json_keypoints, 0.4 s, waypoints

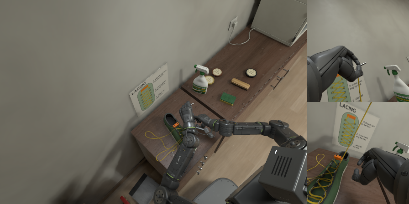R 511 -78 158, 35 38 -86, 94 -13 32, 5, tips 14 27 90, 15 52 92, 6 36 63, -8 34 56, -18 32 50. L 561 -65 343, 61 -65 -45, -58 2 -82, 0, tips 15 -32 91, 16 -44 92, 6 -37 55, -8 -35 48, -18 -35 44. Base. Camera 193 322 1295, 46 -22 -86, -59 -80 -10
{"right": {"points": [469.0, -123.4, 261.0, 499.3, -76.0, 154.3, 522.3, -79.3, 162.2], "thumb": [14.1, 26.9, 90.2], "index": [14.8, 52.0, 91.8], "middle": [5.7, 36.2, 62.5], "ring": [-8.4, 33.9, 55.6], "little": [-17.5, 32.5, 49.6]}, "left": {"points": [487.4, 12.4, 397.2, 555.1, -65.2, 334.9, 566.7, -65.7, 351.2], "thumb": [14.8, -31.8, 90.6], "index": [16.1, -43.5, 92.1], "middle": [5.5, -36.9, 54.7], "ring": [-8.3, -35.5, 48.3], "little": [-18.2, -34.9, 44.0]}, "base": [0.0, 0.0, 0.000]}

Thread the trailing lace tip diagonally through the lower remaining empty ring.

{"right": {"points": [469.2, -123.4, 260.6, 498.9, -75.9, 153.7, 523.1, -79.4, 162.0], "thumb": [14.2, 27.0, 90.2], "index": [14.9, 51.3, 91.7], "middle": [5.6, 36.3, 62.7], "ring": [-8.4, 33.9, 55.7], "little": [-17.2, 32.5, 49.7]}, "left": {"points": [491.6, 0.2, 514.1, 559.8, -78.9, 454.1, 570.9, -79.4, 470.8], "thumb": [15.3, -35.4, 88.0], "index": [16.8, -39.4, 89.7], "middle": [5.5, -36.9, 55.2], "ring": [-8.4, -34.7, 48.9], "little": [-17.7, -34.0, 43.9]}, "base": [0.1, -0.1, -0.001]}
